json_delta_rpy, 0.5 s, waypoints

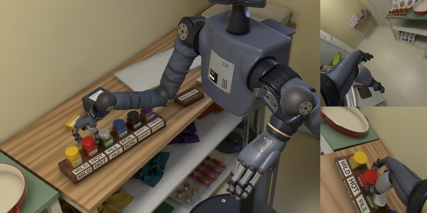R 532 -315 117, -1 0 -100, 70 -72 0, 58, tips 16 10 124, 24 83 125, 6 83 125, -10 41 61, -22 40 56. L 373 440 464, 0 0 -100, -100 0 0, 96, tips 15 12 123, 21 -106 124, 4 -106 125, -13 -107 122, -28 -104 102. Base. Camera 884 950 1238, -38 -70 -61, -85 52 -6

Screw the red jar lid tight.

{"right": {"position": {"x": 0.7, "y": 1.2, "z": 0.5}, "rotation": {"roll": 0.3, "pitch": -0.2, "yaw": 64.1}, "thumb": {"thumb_x": -1.0, "thumb_y": 1.0, "thumb_z": 0.0}, "index": {"index_x": -1.0, "index_y": -0.1, "index_z": 0.0}, "middle": {"middle_x": 0.0, "middle_y": 1.0, "middle_z": 0.0}, "ring": {"ring_x": 0.0, "ring_y": -0.1, "ring_z": 3.7}, "little": {"little_x": 0.7, "little_y": 0.0, "little_z": 3.5}}, "left": {"position": {"x": 0.3, "y": -0.2, "z": -0.2}}, "base": {"forward": -0.1, "left": 0.0, "turn_left": 0.0}}
